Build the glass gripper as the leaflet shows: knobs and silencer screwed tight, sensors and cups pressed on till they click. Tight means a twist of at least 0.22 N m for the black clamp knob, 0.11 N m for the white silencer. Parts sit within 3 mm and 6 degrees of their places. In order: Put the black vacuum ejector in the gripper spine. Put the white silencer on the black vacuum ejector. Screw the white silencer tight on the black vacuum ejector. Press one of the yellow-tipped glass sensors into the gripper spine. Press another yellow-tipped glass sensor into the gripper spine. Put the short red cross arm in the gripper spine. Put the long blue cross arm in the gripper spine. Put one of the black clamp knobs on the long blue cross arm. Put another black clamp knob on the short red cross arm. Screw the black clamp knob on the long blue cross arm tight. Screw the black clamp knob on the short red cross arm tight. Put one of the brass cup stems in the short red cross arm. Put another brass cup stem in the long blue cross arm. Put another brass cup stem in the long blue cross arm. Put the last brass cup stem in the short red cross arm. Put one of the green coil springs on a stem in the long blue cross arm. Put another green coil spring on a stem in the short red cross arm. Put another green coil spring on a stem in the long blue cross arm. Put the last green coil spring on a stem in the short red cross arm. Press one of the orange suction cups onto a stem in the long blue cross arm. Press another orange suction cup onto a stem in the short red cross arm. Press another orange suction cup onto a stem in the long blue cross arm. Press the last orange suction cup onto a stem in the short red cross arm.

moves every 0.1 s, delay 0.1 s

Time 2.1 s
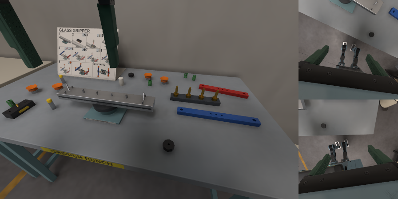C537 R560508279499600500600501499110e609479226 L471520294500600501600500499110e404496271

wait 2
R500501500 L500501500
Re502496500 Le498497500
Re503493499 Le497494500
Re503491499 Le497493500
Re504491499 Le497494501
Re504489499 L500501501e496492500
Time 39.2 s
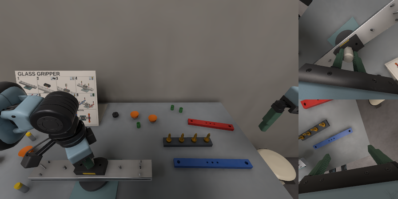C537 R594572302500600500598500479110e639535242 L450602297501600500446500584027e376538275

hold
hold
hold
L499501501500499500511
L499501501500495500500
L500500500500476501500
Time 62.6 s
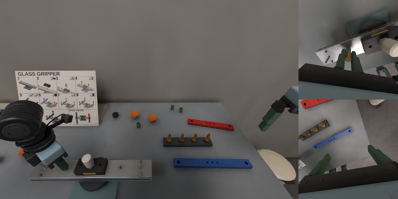C537 R594572302500600500598500479110e639535242 L426608297500600500582501443017e361545256

hold
hold
hold
L500493500
L499477501
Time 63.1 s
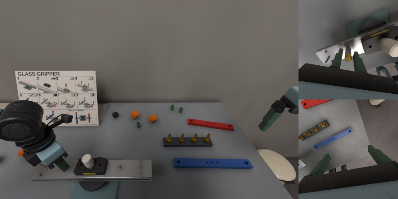C537 R594572302500600500598500479110e639535242 L426607297500600500582500443031e361545256

L494466504500499500500
L482470511500496499500
L469483518500492499507
L459497524500490500500
L454508527499489500500
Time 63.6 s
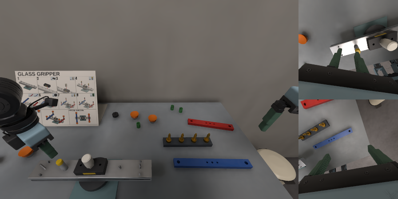C537 R594572302500600500598500479110e639535242 L417595303500600501587500450038e359543252

L453513528500489500500
L454514527500489500500e497502494
L454515527500489501500e500500500
L454515528501489501500
L454515528501489500500
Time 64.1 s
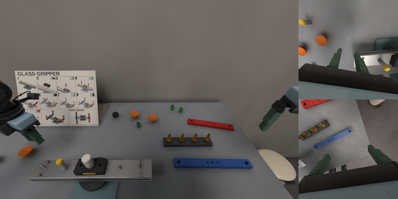C537 R594572302500600500598500479110e639535242 L392601318500600500595500469038e357544248

L453515528500489500500
L454515528500489501500
L454515528501489501500
L454515528501489501500
L458515526501490501500e514504525
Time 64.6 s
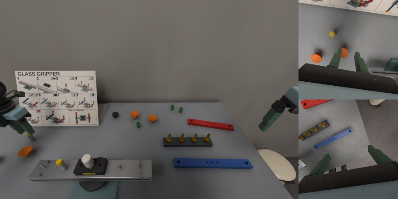C537 R594572302500600500598500479110e639535241 L367610333501600500599499489038e360547255

L469516521501492501500e514504523
L480513514501495501500
L491507506
hold
hold
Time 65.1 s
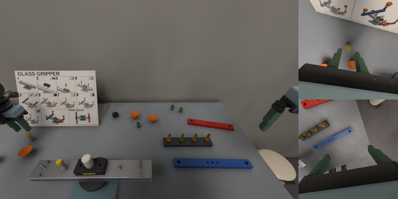C537 R594572302500600500598500479110e639535241 L354615341500600500600500499038e366549265

hold
L500509501
L500518501
L500523501
L500523501500499500500
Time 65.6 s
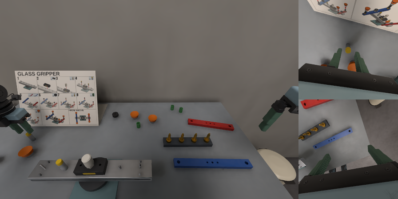C537 R594572302500600500598500479110e639535241 L354620341500600500600500499038e367551265

L500521501
L500517500
L500510500
hold
hold
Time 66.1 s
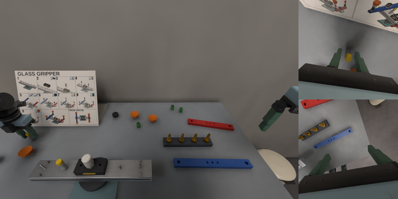C537 R594572302500600500598500479110e639535241 L354629341500600500600500500038e368555267

L500500500500500500462
hold
hold
hold
hold
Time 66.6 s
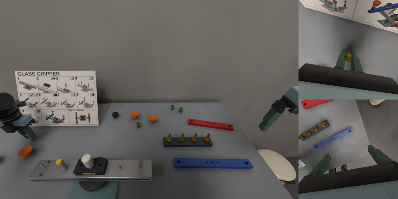C537 R594572302500600500598500479110e639535241 L354629341500600500600500500017e368555267

hold
R498508510500507500460 L505488498500501500500
R496517520500515500460 L513477495500502500500
R494526530500522500460 L527474491500504500500e488483484
R493531536500527500460 L540477486499506500500
R492533539500530500473 L546479483499507500500
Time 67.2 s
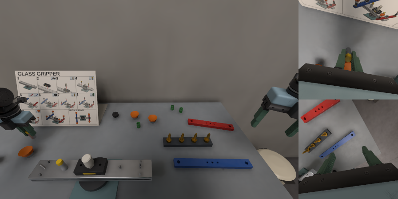C537 R592580312500600499590500455071e637534247 L363620338500600501600500496017e365551263

R492534539500531500500 L548482482499507500500
R492534539501530500500e482501532 L549483482499507499500
R492533540501530500500 L549483482499507499500
R492533540501530500500 L549482483500507499500
R492534539500530500500 L549483483500507500500
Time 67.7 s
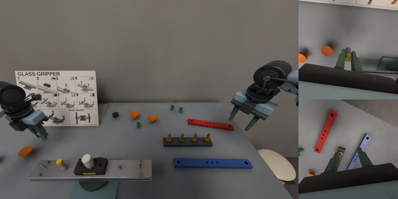C537 R588598333500600499552499414052e628535264 L389610328500600500598501483017e361547256

R492534539500530501500 L548483483499507500500e503490505
R492534540501530501500 L549482483499507500500
R492534540501530500500 L549482483499507499500
R492533537501528500500 L549483482499506499500
R494528529501522500500 L548483483500507500500
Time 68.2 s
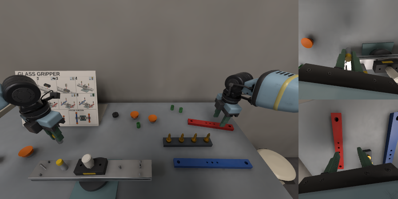C537 R584617354500600499499499400052e612544282 L415601319500600500596500470017e363544259

R496522519501515500500 L549483483500507500500
R498512509500508500500 L549482482500507500500e517489522
R499504503 L549483482500506500500e519487523
L548486483499507499500e524486525
R500500500 L549491482499508499500
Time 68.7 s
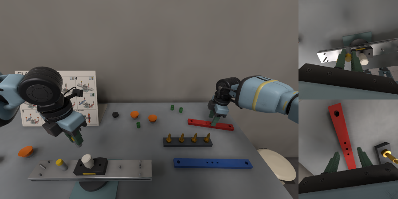C537 R582625360500600499480499402052e602550288 L441592309499600501591501459017e371538270

L550499483500507500500
L550507482500507500500
L549513483500507500500
L544518484500506500500
L530522489500504499500e527508517
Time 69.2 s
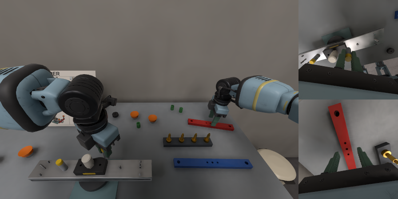C537 R582625360500600500480500402052e602550288 L467594299499600500585501447017e389536285

L515523495500502499500e512508508
L505515498
hold
hold
hold
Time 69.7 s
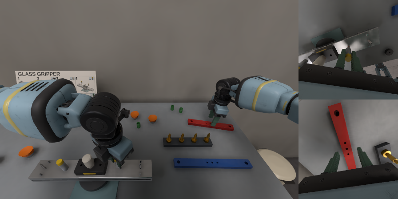C537 R582625361500600500480500402052e602550288 L474602297500600500583500445017e396539290

hold
L501502501
L502504502
L502505501
L501505500
L500505500
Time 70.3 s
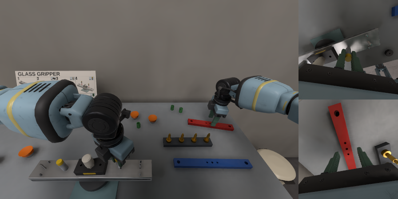C537 R582625361500600500480500402052e602550288 L474603297500600500583500445017e397540291

L499505500
L500505501
L500505501
L500505501
L500505501
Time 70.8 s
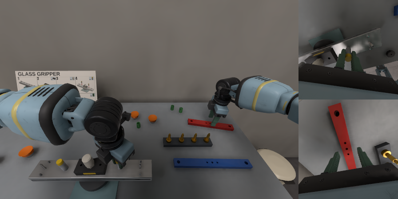C537 R582625361500600500480500402052e602550289 L474606297500600500583500445017e397542291

L500505501
L500505501
L500506501
L500508501
L500510501
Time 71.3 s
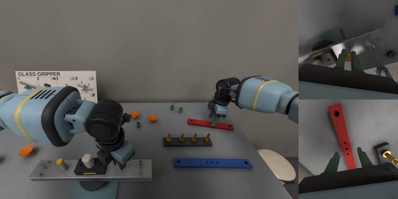C537 R582625361500600500480500402052e602550289 L474608297500600500583500445017e397543291

L500500501
hold
hold
hold
hold
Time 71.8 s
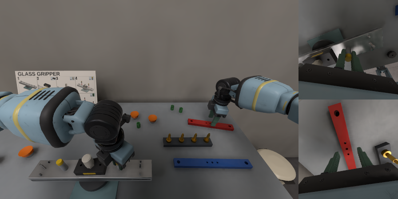C537 R582625361500600500480500402052e602550289 L474608297500600500583500445017e397543291

hold
L501499501
L501498501
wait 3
R501510502500499500500
R502520504
R501525503
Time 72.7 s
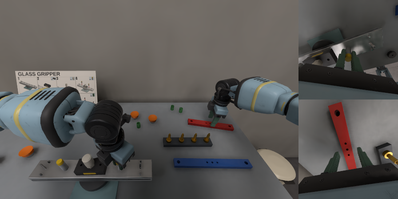C537 R583628361500600500481500402052e602551289 L474608297500600500583500445017e397543291

R501521501
R501513500
R501504500
hold
R500500500500500500460 L501497501500500500514
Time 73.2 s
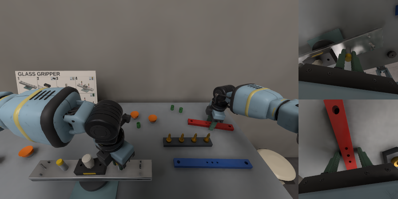C537 R583635362500600500481500402052e599556290 L474608297500600500583500445017e397543291

R500500500500500500460
R500500500500500500460
R500500500500500500468 L500500500
hold
hold
R497488498500499500500 L500483500
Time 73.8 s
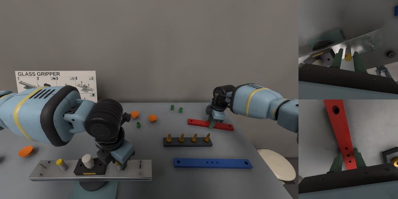C537 R583635362500600500481500402032e599556290 L474607297500600500583500445031e397543291

R493475495500497500500 L498467500
R483464489501491500500 L485463500500497500500
R473462481501485500500 L471470501500493500500
R467463477500482499500 L458478503500490500500e462491474
R464467475500481500500 L450486503500488500500e459495468
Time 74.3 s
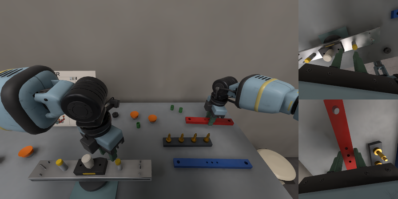C537 R574620356500600501497501400032e604548287 L466592298500600501587500451031e391536287

R462473473500479500500 L447491503499488500500e458501464
R461478471500478500500 L447493504499488500500e461503462
R458483471499477500500 L447494503500488500500
R456489470499477500500 L446494503500488501500
R456490470500477500500e490490505 L447493504500487501500
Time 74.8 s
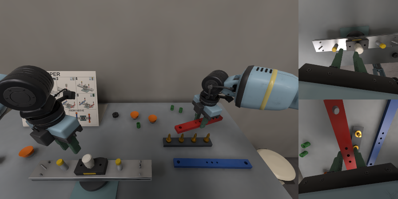C537 R553609341500600500537500407032e606540285 L437588300501600500596499471031e369537267

R457491469500477500500e488491506 L447494504500487500500
R457491469499476500500e484492508 L447494504500488500500
R457491469499476500500e481493509 L448494504500488501500
R457492470500477500500e478494510 L457495503500490501500
R457491470500477500500e476494510 L469496502500493500500
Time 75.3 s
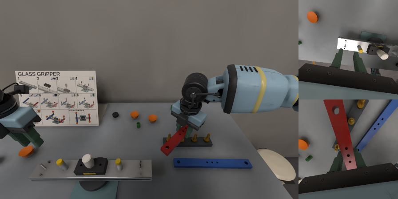C537 R530604324501600500573500432032e599535289 L409584303500600500600500494031e358541248

R458492469500477500500e474495510 L484498501500496500500
R457491470500477501500e470495510 L495499501
R457492470500477500500e467496510
R457492469500477500500e465496509
R457491469500477500500e464494507
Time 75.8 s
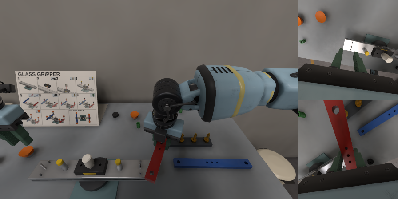C537 R507600308501600501595499469032e584533295 L403584303500600500600500499031e356541243

R459493471499478500500e463497506
R469501478499483500500e471500504
R481509486500489500500
R491507494500495501500
hold
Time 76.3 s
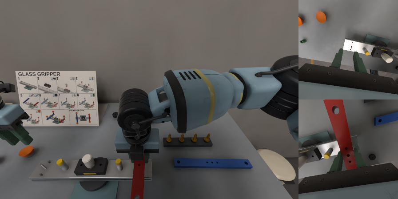C537 R490601296501600500600499500032e567532298 L403584304500600500600500499031e356541243

hold
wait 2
R500500500
R501502501
R501504501500499500500
R501504501
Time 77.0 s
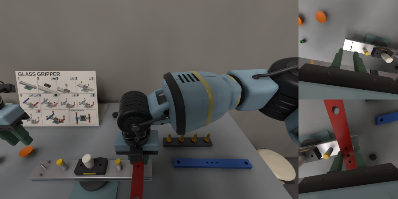C537 R490602296500600500600500500032e566533298 L403584304500600500600500499031e356541243

R501504501
R501504500
R500504500
R500504500
R500504500
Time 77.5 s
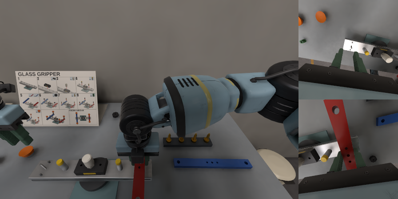C537 R491605297500600500600500501032e567535298 L403584304500600500600500499031e356541243

R500504499
R500505499
R500505500
R500504500
R500504500
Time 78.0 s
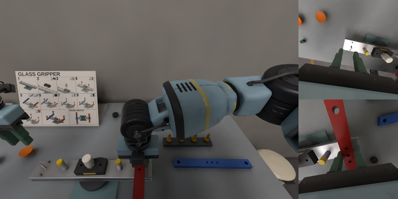C537 R491608297500600500600500501032e566536298 L403584304500600500600500499031e356541243

R500505500
R500505500
R500504500
R500504500
R500504500
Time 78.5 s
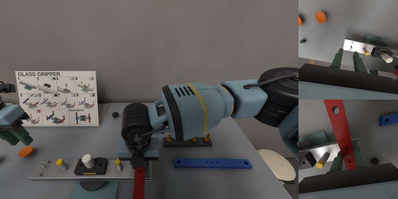C537 R491611297500600500600500501032e566538299 L403584304500600500600500499031e356541243

R500504500
R500504500
R500505500
hold
R500499500
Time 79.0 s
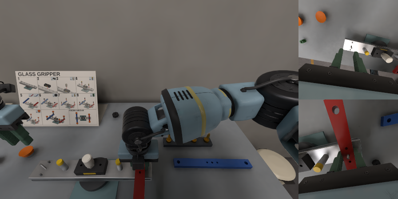C537 R491614297500600500600500501032e566540299 L403584304500600500600500499031e356542243

hold
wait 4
R500499500500500500513
R500500500
hold
hold
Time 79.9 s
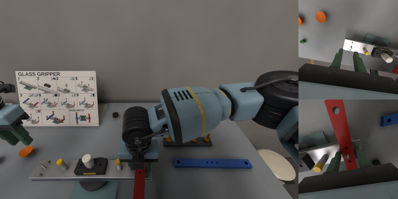C537 R491614297500600500600500501045e566540299 L403584304500600500600500499031e356541243

hold
R500492500500500499500
R500479499
R500470499
R500469500
R500478500
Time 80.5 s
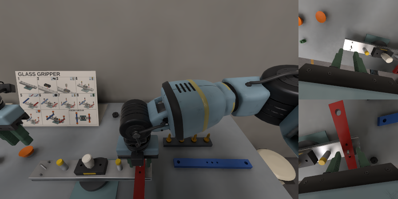C537 R491606297501600500600499501045e566536298 L403584304500600500600500499031e356542243

hold
hold
R500500500
B500499495
B500496482
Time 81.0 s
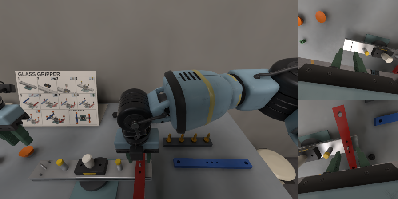C537 R491600297501600500600499501045e567533298 L403584304500600500600500499031e356542243

B500492465
B500489449
B499487438
B499486434
B499486435
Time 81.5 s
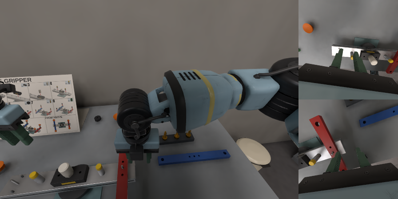C537 R491600297501600500600499501045e567533298 L403584304500600500600500499031e356541243

B499487440
B500489450
B500492465
B500496482
hold
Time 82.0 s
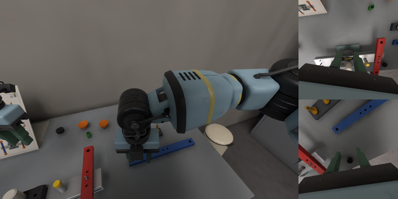C537 R490600297501600500600499501045e566533298 L403583303500600500600500499031e355541243

hold
hold
hold
hold
hold
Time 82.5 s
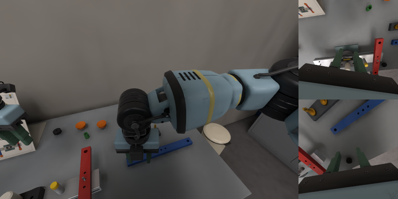C537 R491600297501600500600499501045e567533298 L403584304500600500600500499031e356541243

hold
R513498501 L512505502500504500521
R527496501500501500500 L527510505500509500500
R541493503500502500500 L540514508500513501500
R549492503500503500500 L547516510500515501500
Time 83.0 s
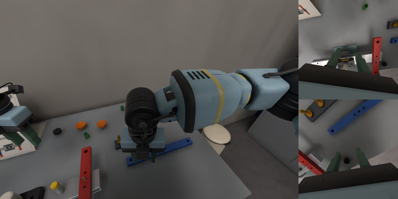C537 R496600297501600500600499500045e573533297 L409586305500600500600500493051e357541247

R553492503e554496484 L550518510500516500500
R553492502500502500500e552495480 L551518510500516500500e524497540
R552491502500503500500e550497476 L550518509500516500500e526498539
R552491503e548499473 L550518510501516500500e529501538
R553492503499502499500e546502470 L550519510500516499500e532506537
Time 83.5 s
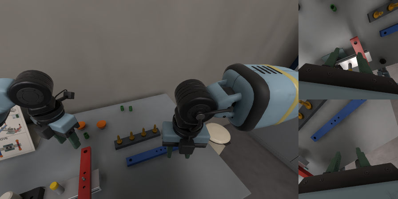C537 R523595298500600500600500496045e600531288 L435595309499600500593501464052e369540268

R553491503500503499500e544502467 L550518510500516499500e537505536
R552492502500503500500e541503465 L550519510500516500500
R552492502500502500500 L550518510501516500500
R553492502500502499500 L550518510501516499500
R552491503500503499500 L550518510500516499500
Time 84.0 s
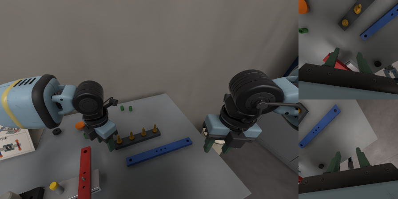C537 R552590299500600500600500491045e623532269 L462605314500600500578500438052e390544287

R552491503500503499500 L550519510500517500500e547509522
R553491503500502500500 L551518510501517500500e550508519
R553491502500502500500 L551518509501516500500e549510515
R550492502500503499500 L550518509500516499500e549512511
R541494502 L549519510500516499500e550513508
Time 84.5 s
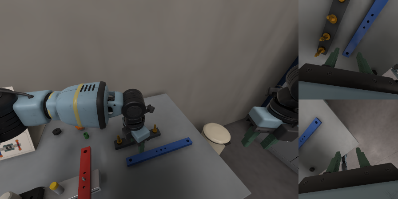C537 R580585301500600500599500487045e637538248 L490615319500600500556500417052e416549298

R530495502500501500500 L547518510500515500500e549513504
R517498501 L538519508500512500500e541513501
L526516506501509499500
L512510503
hold
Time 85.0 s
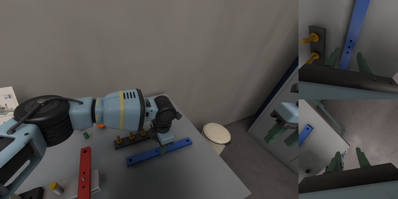C537 R594583301500600500599500485045e640540240 L512625323500600500533500406052e439556300

hold
R500500500
L500501500
L500509500
L500517500500501500500
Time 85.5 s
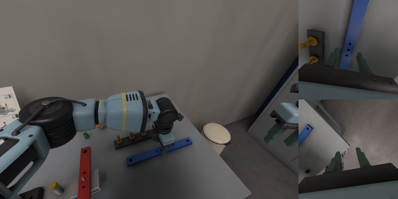C537 R594583301500600500599500485045e640540240 L513626323500600500533500405052e440556300

L501520500
L501517500
L500510500
L499504500
hold
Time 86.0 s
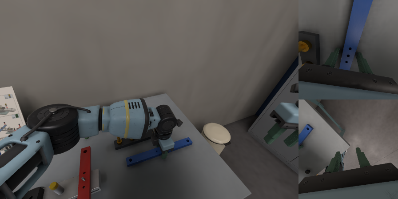C537 R594583301500600500599500485045e640540240 L513634323500600500532500405052e441561299

L500500500500500500460
L500500500500500500460
L500500500500500500460
L500500500500500500464
hold
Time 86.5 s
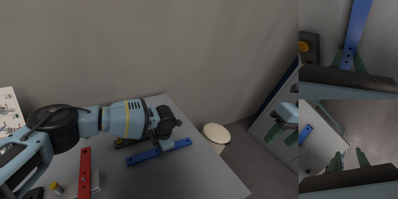C537 R594583301500600500599500485045e640540240 L513634323500600500532500405032e441561299

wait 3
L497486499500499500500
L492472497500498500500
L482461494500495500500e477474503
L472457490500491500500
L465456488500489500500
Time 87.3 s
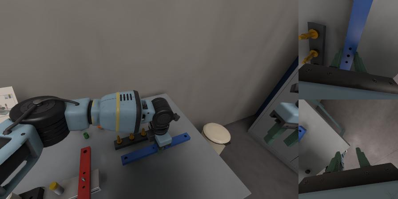C537 R594583301500600500599500485045e640540240 L507623321500600501537500407032e435556300

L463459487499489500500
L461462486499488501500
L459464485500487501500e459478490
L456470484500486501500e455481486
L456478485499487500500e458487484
